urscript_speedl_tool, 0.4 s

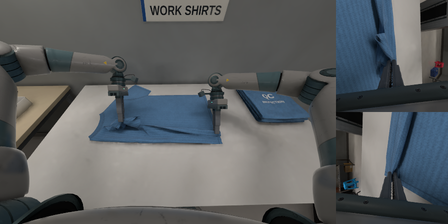R 252 508 309, 2 71 -71, -2 71 71, 5. L -236 452 345, 2 76 -65, 2 -65 -76, 3. Base. Head 3 49. Camera 536, 0 75 66, 100 0 0

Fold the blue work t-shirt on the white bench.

speedl(in_tool([0.000, 0.000, 0.000, 0.00, 0.00, 0.00]), a=5) # right
rq_move(242) # right
speedl(in_tool([-0.001, -0.076, 0.029, -0.10, 0.01, 0.00]), a=5) # left
rq_move(255) # left
set_base([0.000, 0.000, 0.000])
set_head([0.00, 0.00])
